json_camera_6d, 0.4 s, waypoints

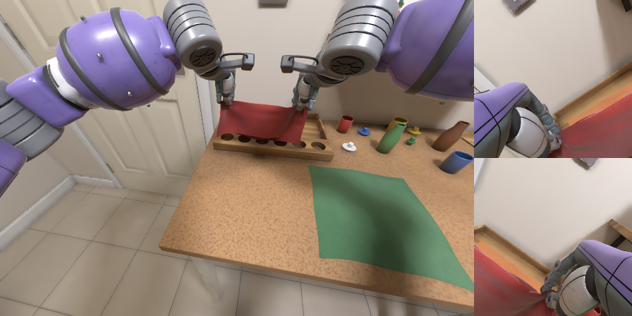R 165 -133 439, 4 56 83, 16 -82 55, 0, tips 15 47 121, 26 55 125, 4 56 124, -12 51 122. L -24 -156 462, 4 56 83, -16 82 -55, 0, tips 17 -46 122, 20 -59 127, 4 -54 124, -13 -50 122. Base. Head 8 42. Camera 361, 0 -74 -67
{"right": {"position": [0.165, -0.133, 0.439], "rotation": [-0.986, -0.112, 0.120, 0.160, -0.820, 0.549], "gripper": 0.000, "thumb": [0.015, 0.047, 0.121], "index": [0.026, 0.055, 0.125], "middle": [0.004, 0.056, 0.124], "ring": [-0.012, 0.051, 0.122]}, "left": {"position": [-0.024, -0.156, 0.462], "rotation": [0.986, 0.109, -0.125, -0.160, 0.822, -0.546], "gripper": 0.000, "thumb": [0.017, -0.046, 0.122], "index": [0.020, -0.059, 0.127], "middle": [0.004, -0.054, 0.124], "ring": [-0.013, -0.050, 0.122]}, "base": [0.000, 0.000, 0.000], "head": [0.139, 0.734]}

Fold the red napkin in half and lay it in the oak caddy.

{"right": {"position": [0.147, -0.101, 0.409], "rotation": [-0.986, -0.108, 0.124, 0.162, -0.770, 0.618], "gripper": 0.000, "thumb": [0.019, 0.068, 0.109], "index": [0.020, 0.038, 0.117], "middle": [0.004, 0.047, 0.120], "ring": [-0.012, 0.051, 0.122]}, "left": {"position": [-0.042, -0.124, 0.433], "rotation": [0.986, 0.110, -0.123, -0.163, 0.771, -0.616], "gripper": 0.000, "thumb": [0.019, -0.069, 0.109], "index": [0.020, -0.037, 0.117], "middle": [0.005, -0.047, 0.121], "ring": [-0.013, -0.051, 0.122]}, "base": [0.000, 0.000, 0.000], "head": [0.139, 0.734]}
